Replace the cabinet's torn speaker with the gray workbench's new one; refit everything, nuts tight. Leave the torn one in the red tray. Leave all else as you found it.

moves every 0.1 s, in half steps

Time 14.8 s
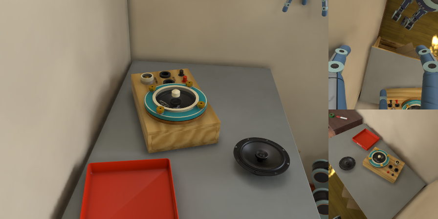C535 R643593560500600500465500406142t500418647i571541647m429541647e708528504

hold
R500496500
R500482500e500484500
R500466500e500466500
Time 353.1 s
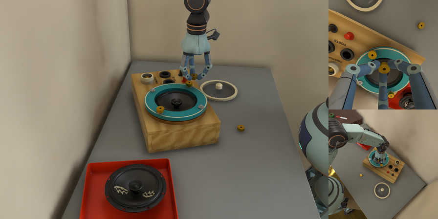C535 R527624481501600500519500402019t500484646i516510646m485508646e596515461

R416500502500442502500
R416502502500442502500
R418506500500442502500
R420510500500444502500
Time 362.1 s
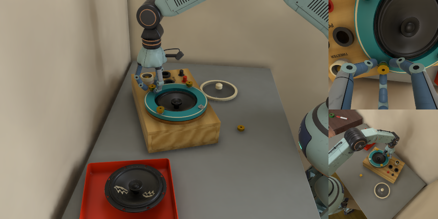C535 R494636481500600500462500408031t500477647i520511646m480511646e571539464

R500500500500382500500
R500500500500384500500
R500500500500382500500
R500500500500384500500
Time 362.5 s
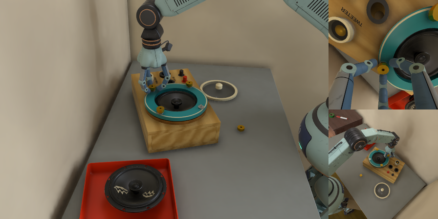C535 R494636481500600500548500412031t500477647i520511646m480511646e571539464

R500500500500382500500
R500502500500390500500
R500502500500434500500
R500500500500476500500
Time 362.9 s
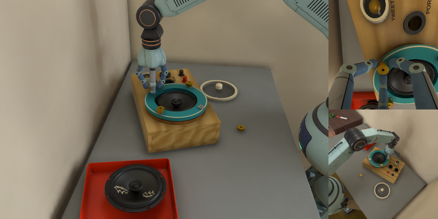C535 R494636481500600500591500458031t500477647i520511646m480511646e571539464

hold
hold
Rt500505500i496498500m504498500
R500500500500502500500
R500500500500508500500t500505500m504498500
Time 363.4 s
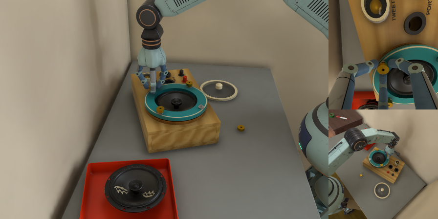C535 R494636481500600500591500458025t500480647i518510646m482510646e571539464

R500500500500520500500t500505500i496498500m504498500
R500500500500556500500t500501499m502499500
R500500500500596500500t500500499i499499500m499500500
R500502500500614500500t500505498i496498498m504496498
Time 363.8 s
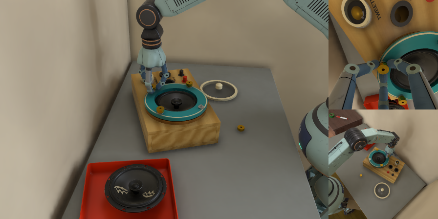C535 R494636481500600500565500424022t500481647i516509647m484510647e571539464

R500500500500616500500t500509497i492496496m509494496
R500500500500618500500t500511496i489495495m512492494
R500500500500616500500i490495495
R502500500500616500500
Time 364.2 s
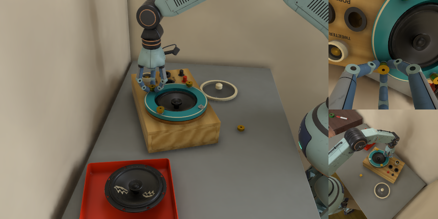C535 R494636481500600500483500401019t500483647i515509646m485510647e571539464

R500500498500618500500i490494495
R500500498500616500500t500509496
R500500500500616500500
R500500500500618500500
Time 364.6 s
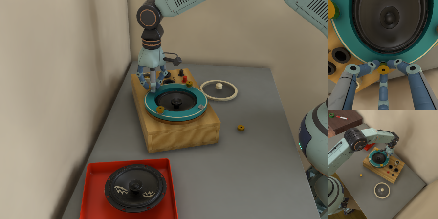C535 R494636481500600500412500453019t500483647i515509646m485510647e571539464

R500500500500616500500
R500500500500616500500
R500500500500616500500
R500500500500616500500
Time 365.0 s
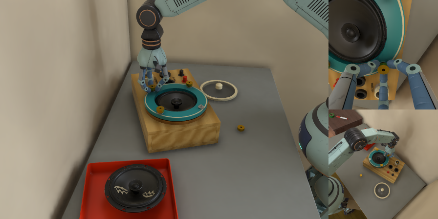C535 R494636481500600500407500538019t500483647i515509646m485510647e571539464

R500500500500618500500
R500500500500616502500
R500500500500618502500
R500500500500618500500
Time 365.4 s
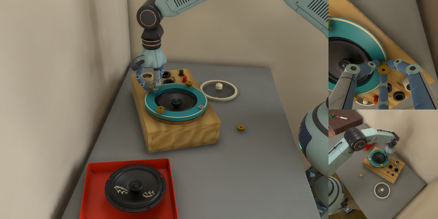C535 R494636481500600500472500596019t500483647i515509646m485510647e571539464

R500500500500616500500
R500500500500618500500
R500500500500618500500
R500500500500616500500
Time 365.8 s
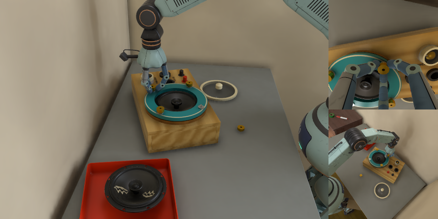C535 R494636481500600500556500583019t500483647i515509646m485510647e571539464

R500500500500618500500
R500500500500618500500
R500500500500610500500
R502500500500570500500
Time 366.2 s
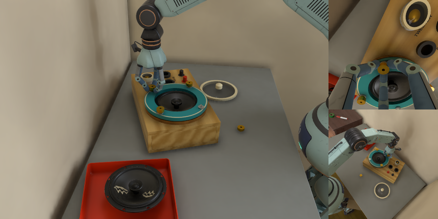C535 R494636481500600500599500510019t500483647i515509646m485510647e571539464

Ri490495495m510491494
hold
R500500500
Rt500507497i492496496m508494496
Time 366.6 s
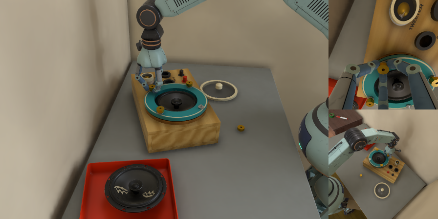C535 R494636481500600500600500500019t500483647i515509646m485509646e571539464

R500500500500496500500t500502499i497499499m503498499
R500500500500484500500t500499500i501500500m499501500
R500500500500444500500t500497500i503501500m497502500
R500500500500404500500t500495500i505502500m496503500
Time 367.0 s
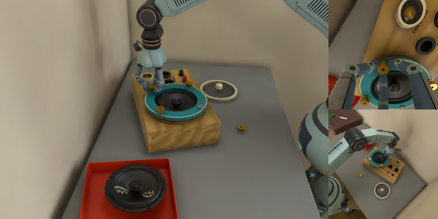C535 R494636481500600500598500520023t500481647i517510646m483510647e571539464

R500500500500388500500m497502500
R500500500500384500500t500497500i502501500
R500500500500384500500
R500500500500382500500
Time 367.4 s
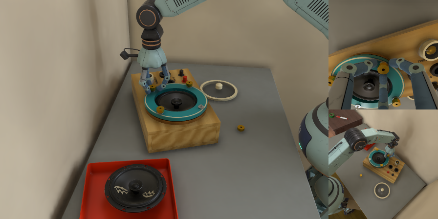C535 R494636481500600500548500588030t500477647i520511646m480512647e571539464

R500500500500382500500i500501500
R500500500500382500500
R500500500500384500500
R500500500500384500500
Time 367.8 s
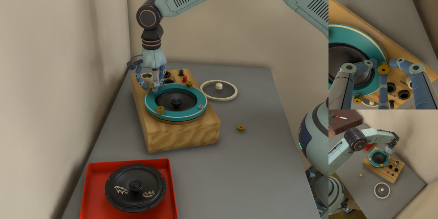C535 R494636481500600500462500592031t500476647i520512646m480512647e571539464

R500500500500382500500
R500500500500384500500
R500500500500384500500
R500500500500382500500
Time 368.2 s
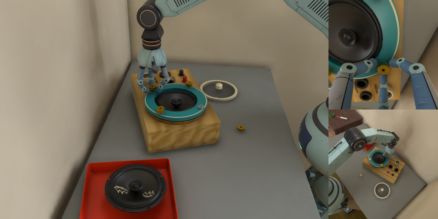C535 R494636481500600500404500528031t500476647i520512646m480512647e571539464

R500500500500380500500
R500500500500382500500
R500500500500382498500
R500500500500382498500
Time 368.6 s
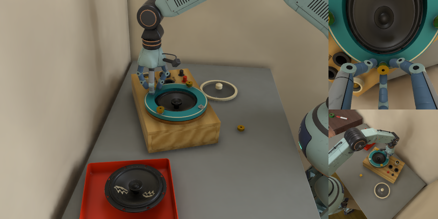C535 R494636481500600500419500442031t500476647i520512646m480512647e571539464

R500500500500384500500
R500500500500382500500
R500500500500380500500
R500500500500384500500
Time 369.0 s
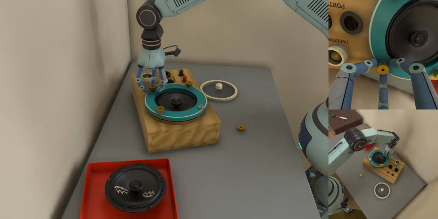C535 R494636481500600500495500400031t500476647i520512646m480512647e571539464

R500500500500384500500
R500500500500384500500
R500502500500382500500
R500500500500390500500
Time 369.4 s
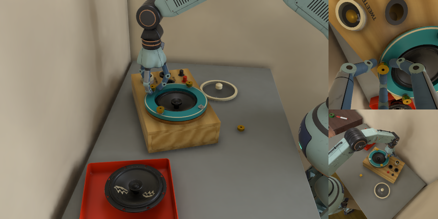C535 R494636481500600500574500432031t500476647i520512646m480512647e571539464

R500500500500430500500
hold
hold
hold
Rt500506500i496498501m505497500
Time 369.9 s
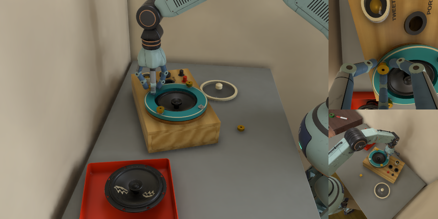C535 R494636481500600500591500458031t500476647i520512646m480512647e571539464

R500500500500502500500i496498501
R500500500500508500500t500506500i496497500m505497500
R500500500500518500500t500501499i494496499m505497499
R500500500500556500500t500502499i498499499m501499499
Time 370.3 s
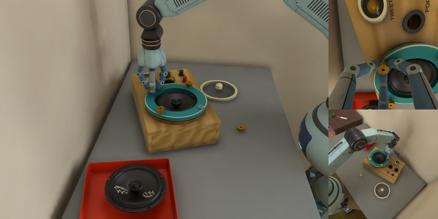C535 R494636481500600500588500452021t500481647i517510647m485510647e571539464

R500500500500596500500t500505498i494497497m505496497
R500500500500614500500t500509497i490495495m509494495
R500500500500618500500t500511496i488494494m511492494
R500500500500618500500m511492494
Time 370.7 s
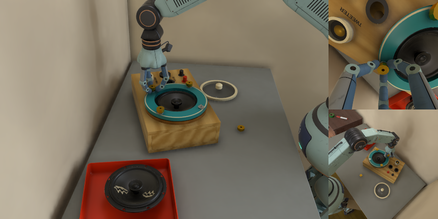C535 R494637481500600500526500403019t500483647i516509647m485509646e571539464

R500500500500616500500
R500500500500614500500t500509496
R500500500500618500500
R500500500500620500500
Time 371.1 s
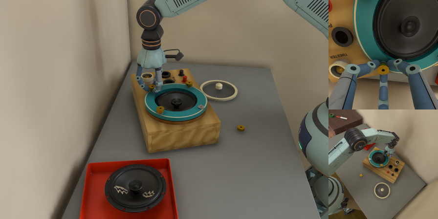C535 R494637481500600500441500419019t500483647i515509647m486509646e571539464

R500500500500616500500
R500500500500616500500
R500500500500618500500
R500500500500618500500
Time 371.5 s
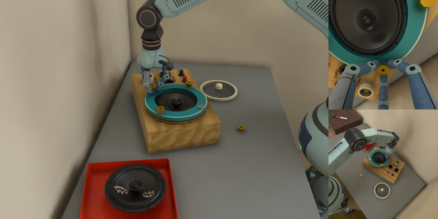C535 R494637481500600500400500495019t500483647i515509647m486509646e571539464

R500500500500616500500
R500500500500618500500
R502500500500618500500
R502500500500618500500
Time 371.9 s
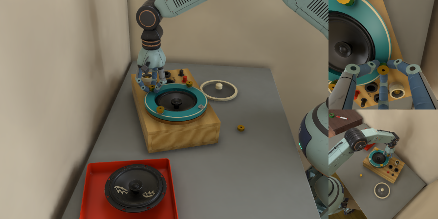C535 R494637481500600500433500574019t500483647i515509647m486510646e571539464

R500500500500618500500
R500500500500616500500m510491494
R500500500500618502500
R500500500500616502500
